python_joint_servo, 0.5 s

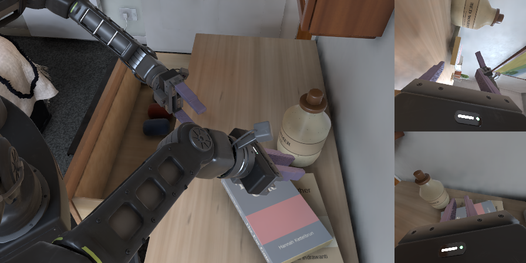R joints -71 -50 -85 135 50 -42 74, 531 -428 404, 79 -21 -57, -26 -96 -1, 25. L joints 28 75 41 95 40 36 131, 507 -163 329, 0 -99 -12, -2 -12 99, 90. Torso joints 541. Camera 150 -638 944, 40 54 -74, 80 -60 -1
right.servo_j([-1.232, -0.870, -1.476, 2.348, 0.866, -0.730, 1.286])
right.gripper.move(0.025)
left.servo_j([0.486, 1.303, 0.707, 1.664, 0.705, 0.636, 2.292])
left.gripper.move(0.090)
torso.move(0.541)

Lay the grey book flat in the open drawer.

right.servo_j([-0.729, -0.794, -1.206, 2.376, 1.187, -0.365, 0.936])
right.gripper.move(0.092)
left.servo_j([0.280, 1.444, 0.690, 1.451, 0.706, 0.615, 2.343])
